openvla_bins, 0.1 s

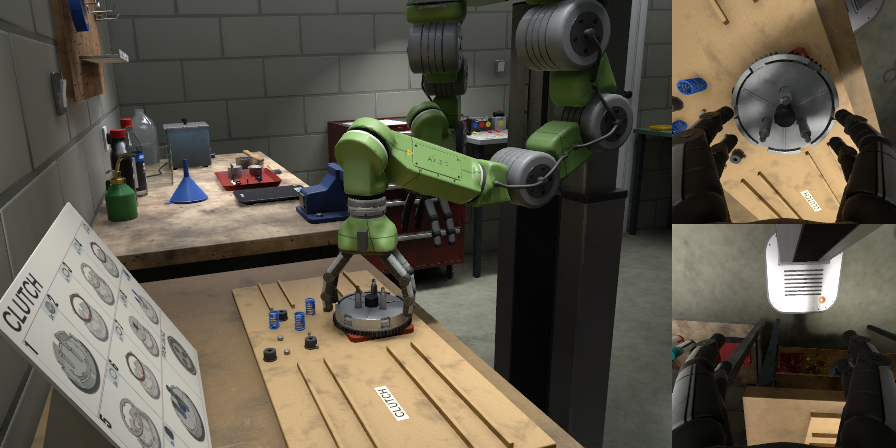R 211 20 1336, 4 96 26, 38 23 -90, 126, tips 18 -74 147, 18 74 147, -18 74 147, -18 -74 147. L 55 128 943, 4 97 26, 97 3 -24, 114, tips 18 65 147, 18 -65 146, -18 -65 147, -18 65 146. Base. Camera 430, -4 -96 -26

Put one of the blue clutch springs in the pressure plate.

128 128 128 128 128 128 255 128 128 128 128 128 128 128 128 128 128 128 128 125 112 124 129 147 133 187 128 126 128 128 130 128 128 130 128 128 127 128 128 128 128
